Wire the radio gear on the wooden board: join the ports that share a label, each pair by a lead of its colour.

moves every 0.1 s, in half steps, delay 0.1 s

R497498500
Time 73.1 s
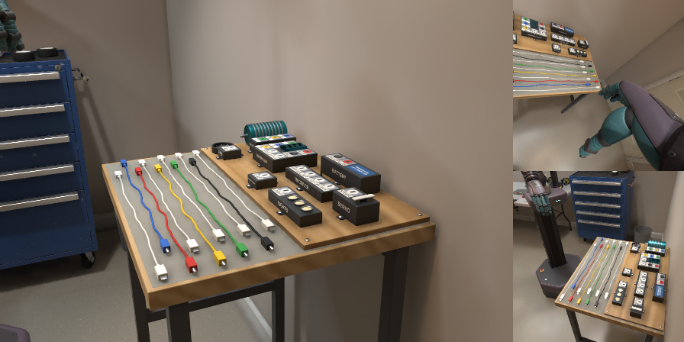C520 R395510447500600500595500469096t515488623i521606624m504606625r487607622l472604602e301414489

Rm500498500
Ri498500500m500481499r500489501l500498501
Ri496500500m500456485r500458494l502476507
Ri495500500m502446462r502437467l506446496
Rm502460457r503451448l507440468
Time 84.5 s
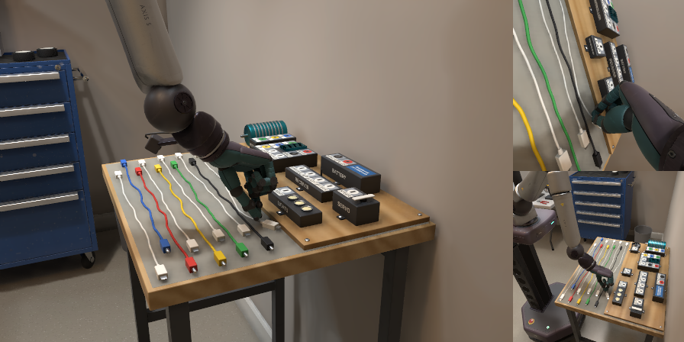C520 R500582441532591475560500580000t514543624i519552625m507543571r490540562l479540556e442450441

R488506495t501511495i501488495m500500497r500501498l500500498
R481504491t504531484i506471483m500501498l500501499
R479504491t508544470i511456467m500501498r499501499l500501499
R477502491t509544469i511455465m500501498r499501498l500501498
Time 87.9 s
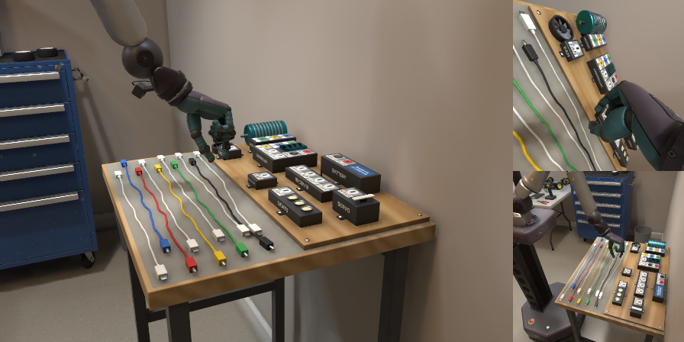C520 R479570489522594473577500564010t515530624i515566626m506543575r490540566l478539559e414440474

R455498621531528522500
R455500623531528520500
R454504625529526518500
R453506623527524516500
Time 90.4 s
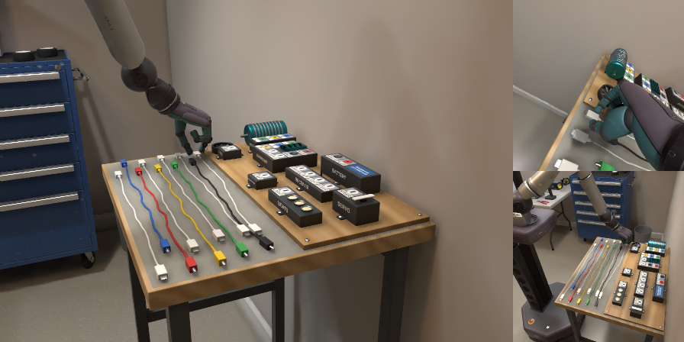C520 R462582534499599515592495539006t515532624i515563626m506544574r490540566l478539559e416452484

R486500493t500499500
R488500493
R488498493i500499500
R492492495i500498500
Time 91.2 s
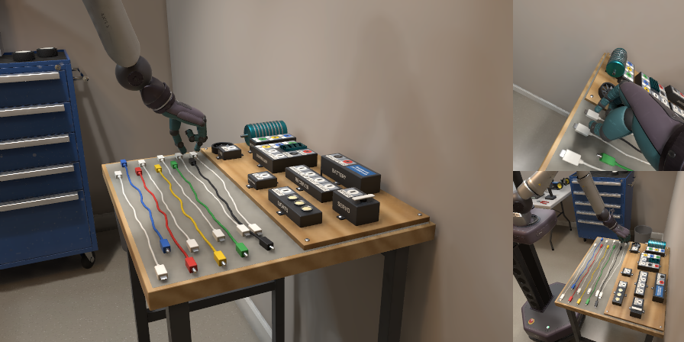C520 R460580532497598518592495539009t515530624i515564626m506544574r490540566l478539559e417450482

R513484477539498522500i500501500
R511488477542498523500
R511490475544498523500
R512492473544500523500
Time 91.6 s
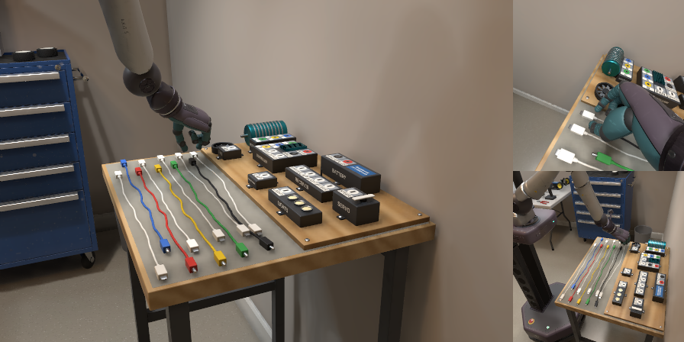C520 R461578529486592537592498540010t515530624i515565626m506544574r490540566l478539559e436452462

R514492471541500522500
R511492479531500516500
R507494488
hold
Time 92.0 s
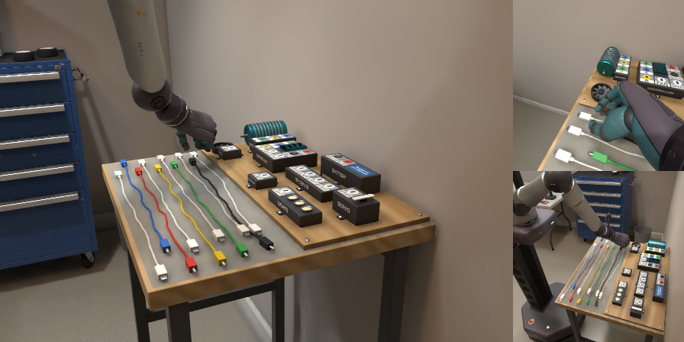C520 R463577526476580555592500540010t515530624i515565626m506544574r490540566l478539559e451463437

hold
hold
hold
R497512512500498498500
R496526526
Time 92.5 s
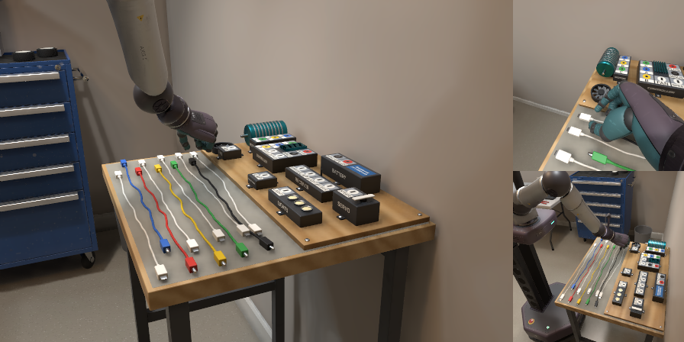C520 R463577526475579556592500540010t515530624i515565626m506544574r490540566l478539559e452466433

R492534533498498498500
R492534527
R493526514
R494520506
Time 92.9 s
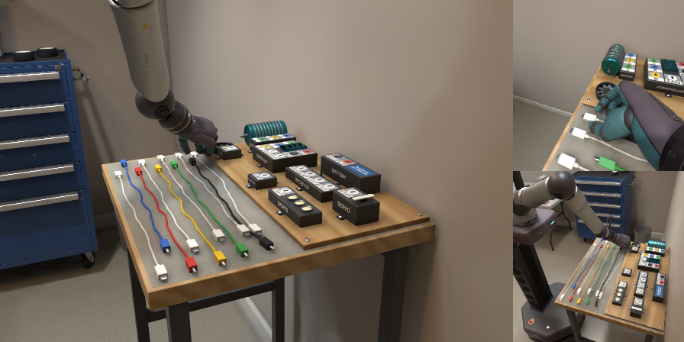C520 R463581531475580555591500541010t515530624i515565626m506544574r490540566l478539559e453470439

hold
hold
hold
R498502500t499505500i500495500
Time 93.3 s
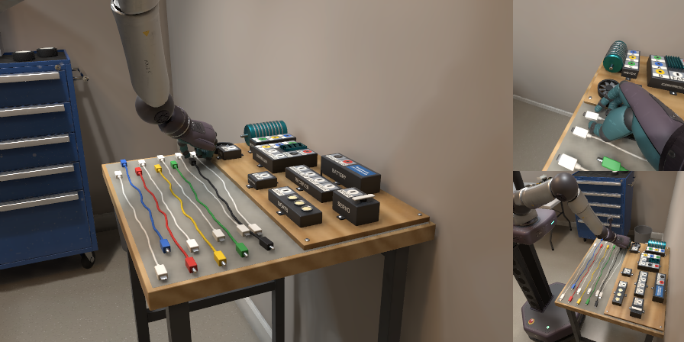C520 R462584531476580555591500541010t516529624i515565626m506544574r490540566l478539559e454472440

hold
Ri500493500
Rt500507500i501493500
Rt499507499i501493499
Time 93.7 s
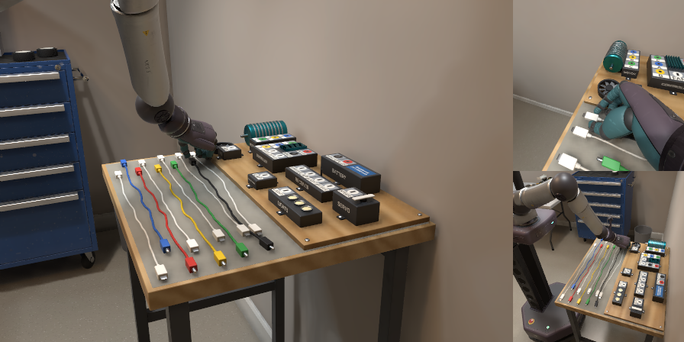C520 R462583531475580555591500541005t516531625i516559626m506544574r490540566l478539559e454472440

Rt499506499i500496499
Rt500512496i502489496m500500499r500500499l501500499
Rt501520493i504481493m500500497r500500497l501500497
Rt502527489i505476489
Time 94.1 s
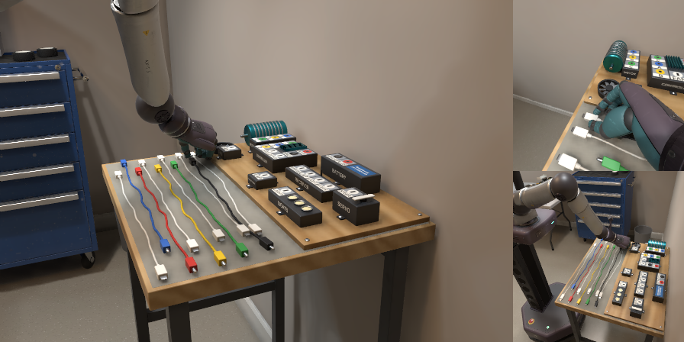C520 R462583531475580555591500541003t516532625i516556626m506544574r490540566l479539559e454472440

Rm500500497r500500497l501500497
Ri502476489m500500497r500500497
Rt501525490m500500497l500500498
Rm500500497r500500497l500500498
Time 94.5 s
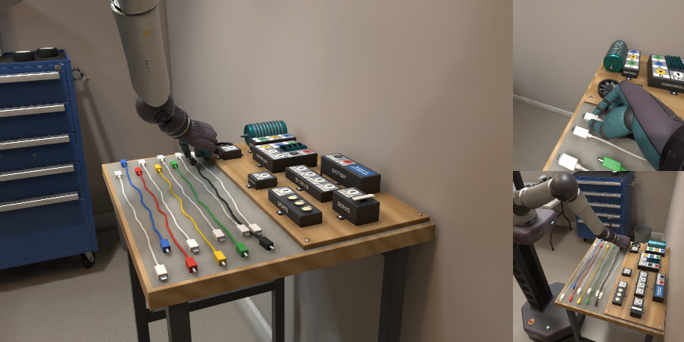C520 R462584532475580555591500541002t516533625i516556626m506544570r490540562l479539555e454472440

hold
Rm500500497r500501497l500501498
R500494500
R500480500500500498500m500500497r500501498l500501498
R500462504492500494500
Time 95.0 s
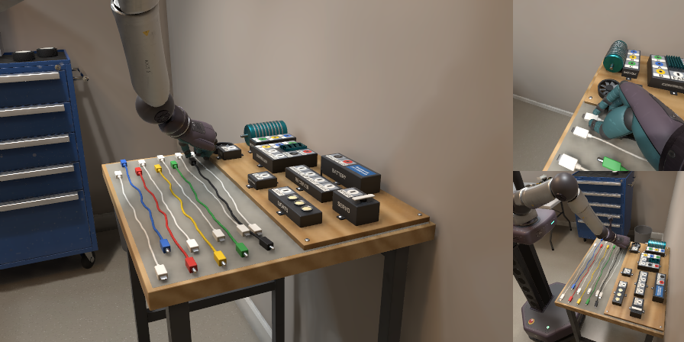C520 R462583532475580555591500541002t515533625i516556626m507544566r490541558l479540553e453472440

R501442510479500489500t502518494i503482493m500501498r500501498l500501499
R505434518469500486500t502512497i502488496m500501498l500501499
R508432526461500482500t503514496i502487495r499501499
R512438531459500480500t503516495i502484494r499502499
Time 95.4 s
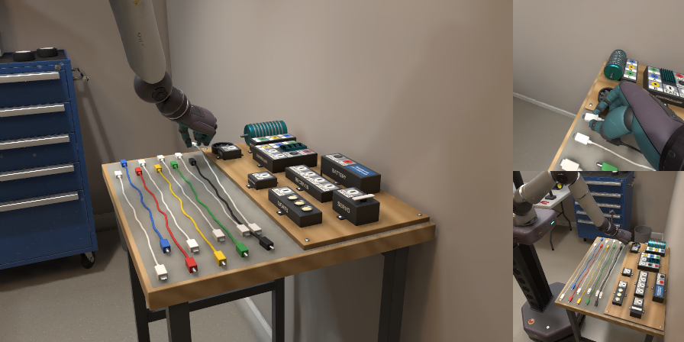C520 R463576533480587546591500541003t515533625i517557626m507545563r490542556l478541551e446459449

R514444535457502481500t503519494i503482493
R516450537459502480500t503522492i504479491r500501500
R516454539461502482500t503524491i503476489
R516458539463500482500t503525491
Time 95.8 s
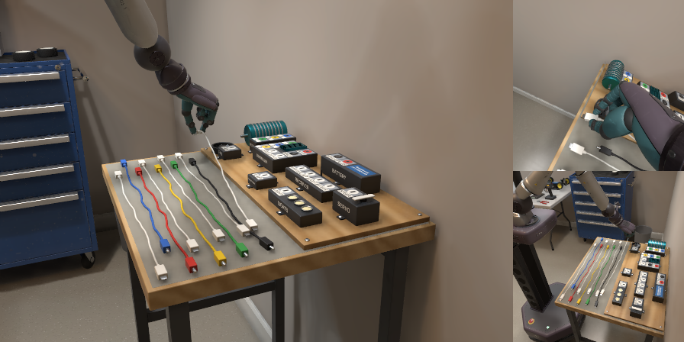C520 R466569537489597524592501540002t516533625i516556626m507545562r490543556l478542551e421445472

R518458539463500480500i505476489
R522458539461500480500
R526458530457500479500
R529462520455500479500
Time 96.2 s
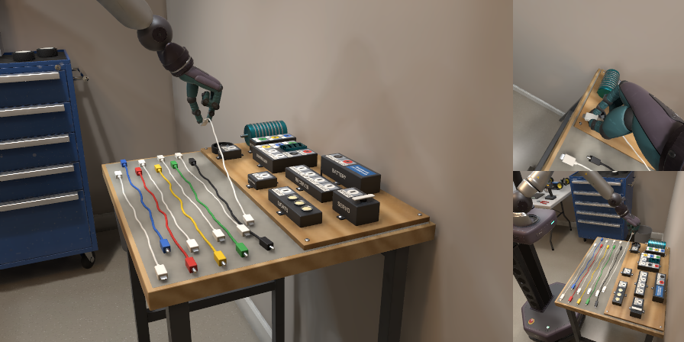C520 R470562543499600500592501540002t516534625i516556626m507545562r490543556l478542551e386453499

R530472502454502477500
R531482484457502479500
R528490472457502479500t503523492i504478491
R528494464457500481500t503516495i503484494
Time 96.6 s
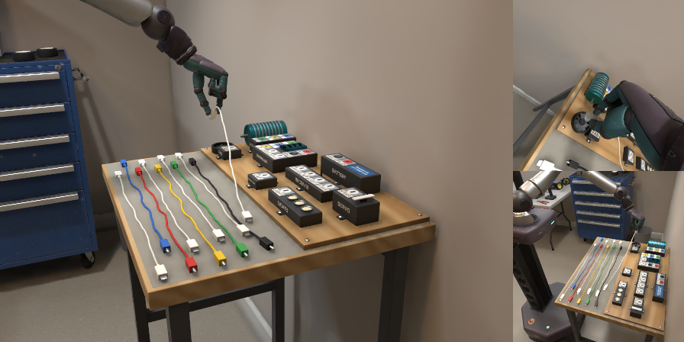C520 R476559542511596475592500539002t516534625i516556626m507545562r490543556l478542551e374468507

R528496460455500481500t502512497i502488496
R528498458455500481500i502487495e477584523
R527506456455502479500
R527518456457502481500t502513496
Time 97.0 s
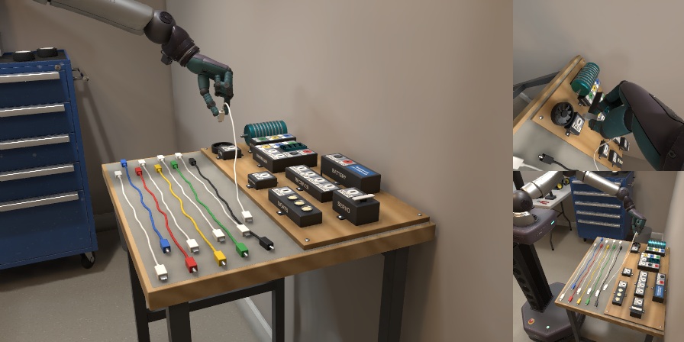C520 R480558535519587455592500539003t516533625i516556626m507545562r490543556l478542551e371477510

R526536462459502480500
R524550468461500482500
R518554475471500488500
R511548483
